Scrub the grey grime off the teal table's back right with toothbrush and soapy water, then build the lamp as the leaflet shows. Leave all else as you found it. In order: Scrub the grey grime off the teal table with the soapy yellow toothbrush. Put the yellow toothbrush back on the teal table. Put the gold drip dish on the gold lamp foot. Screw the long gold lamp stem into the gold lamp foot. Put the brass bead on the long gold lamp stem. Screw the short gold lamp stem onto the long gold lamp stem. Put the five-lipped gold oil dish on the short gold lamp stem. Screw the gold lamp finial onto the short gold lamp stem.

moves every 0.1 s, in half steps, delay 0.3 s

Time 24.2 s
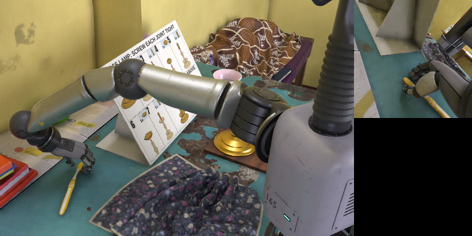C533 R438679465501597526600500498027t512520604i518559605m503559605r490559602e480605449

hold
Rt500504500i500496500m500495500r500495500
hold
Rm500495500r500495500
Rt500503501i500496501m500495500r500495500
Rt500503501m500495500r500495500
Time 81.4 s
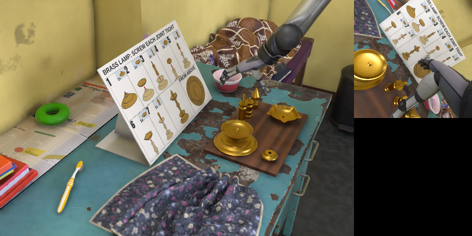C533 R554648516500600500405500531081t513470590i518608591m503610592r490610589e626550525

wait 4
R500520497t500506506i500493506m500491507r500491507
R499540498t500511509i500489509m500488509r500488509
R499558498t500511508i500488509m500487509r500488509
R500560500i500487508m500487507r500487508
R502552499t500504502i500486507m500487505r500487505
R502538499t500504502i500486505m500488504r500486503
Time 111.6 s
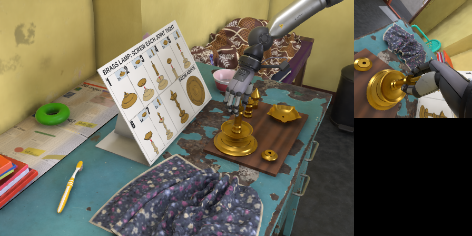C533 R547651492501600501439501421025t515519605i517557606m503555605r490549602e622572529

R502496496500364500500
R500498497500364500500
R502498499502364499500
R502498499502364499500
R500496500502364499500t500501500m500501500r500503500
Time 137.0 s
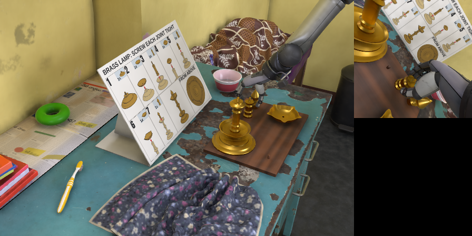C533 R562668529500600500405500532040t513513604i518566605m503566605r489567602e631566532

Ri500495500m500495500r500495500
Rt500503500i500495500r500495500
Rt500503500i500495500m500495500r500495500
Rt500504500i500497500m500495500r500495500
Rt500499500i500499500m501500500r500494500
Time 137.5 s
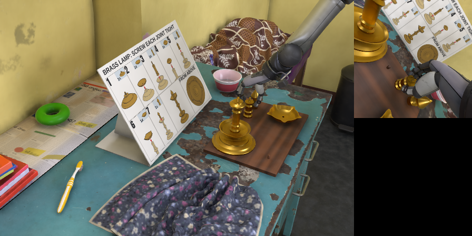C533 R562668529500600500405500532027t513519604i517558605m503558605r489559602e631566532

Rt500507498i500496498m500499499
Rt501515496i500492497m500497498
Rt502520494i500489497m500495498
Rm500494498
Rt501514496
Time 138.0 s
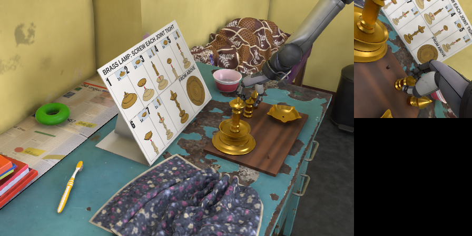C533 R562668529500600500405500532023t513521604i518556605m503557605r489552602e631566532

Rt500511498i499492498m501495499
hold
hold
Rt501512497
R500496500
R499478498
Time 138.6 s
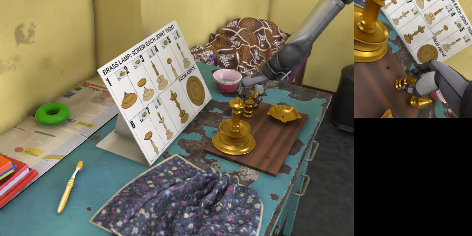C533 R562668529500600500405500532022t513522604i518555605m504557605r489551602e631566532

R499452496
R495422484t501513496i499491498
R491400472t501515495i499490497m500494497e491404464
R483386455t501517495i499489497
R477382442t502518494m500493497
R472382433
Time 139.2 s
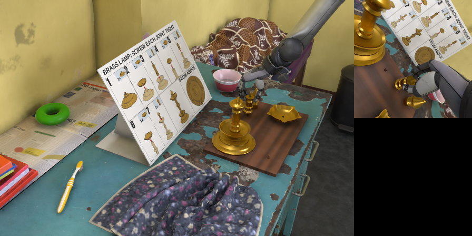C533 R561661528500600500405500532022t513522604i518555605m504557606r489551602e630559530

R470384427
R466394418e473402390
R461410409e468420384
R457444400t501517495i500488496e459450396
R459476399
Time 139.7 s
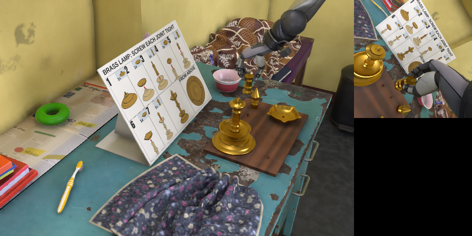C533 R556636516500600500405500532021t514523604i517555606m503557605r489551602e626535515

R466502418
R478512444
R488510471
hold
hold
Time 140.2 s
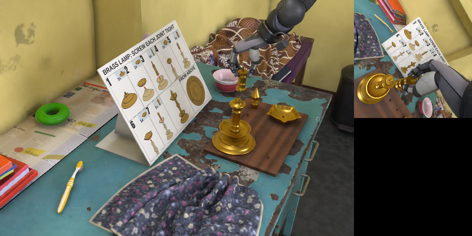C533 R547625496500600500405500532021t514522604i518555605m503556605r489551602e618524494

hold
hold
hold
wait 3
R502498499
R502502499
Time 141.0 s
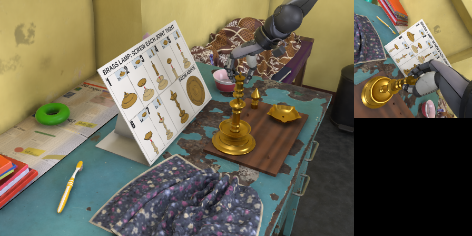C533 R546627493500600500405500532021t514522604i518555605m503556605r489551602e615525494

R502504499
hold
R503502498
R503502498
hold
R502500499
R500500497
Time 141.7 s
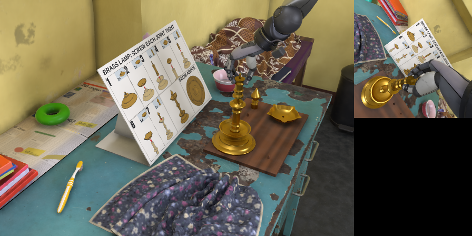C533 R546628493500600500405500532021t514522604i518555605m503556605r489551602e615526495

R500502497
R500504497
R502504499
R502504499
R502506499
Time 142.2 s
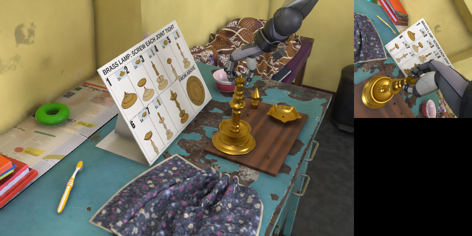C533 R546629493500600500405500532021t514522604i518555605m503556605r489551602e614527496

hold
hold
R502498499
hold
hold
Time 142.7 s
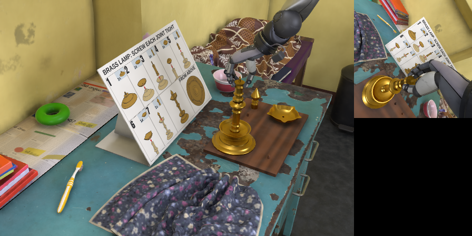C533 R546631493500600500405500532021t514522604i518554605m503556605r489551602e614528497

R500498500500548500500
R498500501500596500500e457496427
R497500500500632500500
R498500501500642500500
R501500502500644500500
R501500502500644500500t501519494i499491497
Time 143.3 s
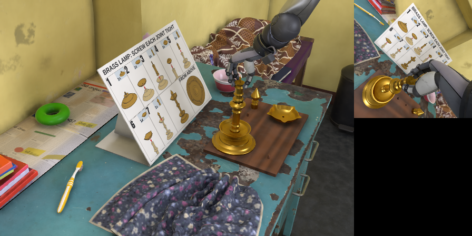C533 R546631493500600499422500562021t514522604i519554605m503556605r489551602e611528491

R503500500500644500500
R503500500500644500500
R506500501499644498500
R504500499499644498500
R506500498499644498500e467584532
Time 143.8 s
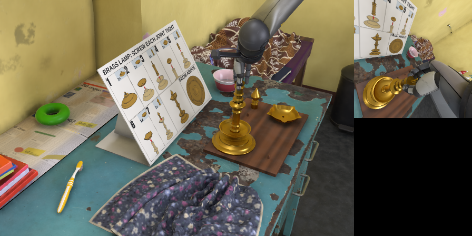C533 R545631494499600500518500598021t512522604i518554605m503556605r489551602e599536481

R506500498500644500500t504518495e479584551
R508500497500644500500e493582573
R506500495500644500500e508574587
R505500496500644500500e525562596
R506500498498644501500e542548609
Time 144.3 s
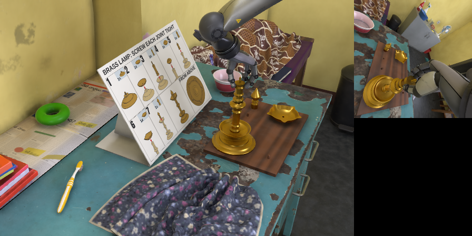C533 R546631494499600500596501529021t513523604i518555605m503557605r489551602e590552485

R505500496498644501500e561536614
R505500496498644501500e581520614
R502500496498646501500t500517494i498489496
R502500496498646501500
R501500494498646501500
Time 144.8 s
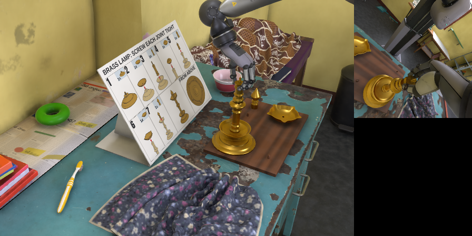C533 R547631494499600501570501429020t514523604i518555605m503556605r489551602e596565506

R499500496498644501500
R499500496497634502500
R496500495498626504500
R498498494496598505500
R498498494496558505500
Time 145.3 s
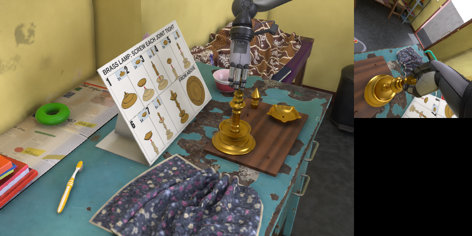C533 R547631493502600502469503405021t513523604i517556605m503557605r489551602e618564526

R498498497
hold
hold
hold
R499500498500498500500t500508498i500494499m501496499
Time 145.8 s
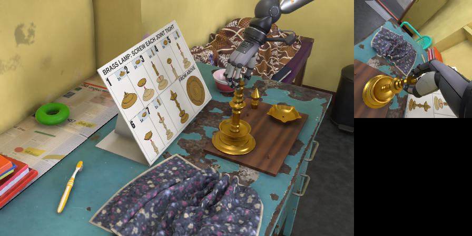C533 R547631493500600500425500434021t513523604i517556605m503557605r489551602e629564531

R499500498502490499500t500501500i500501500m500500501
R500500500502458499500t500499500i500502500m500502500r500502500
R501500502502422499500t500498500i500503500m500503500r500503500
R501500502500392500500r500503500
R502500499499374498500
R500498497497362500500
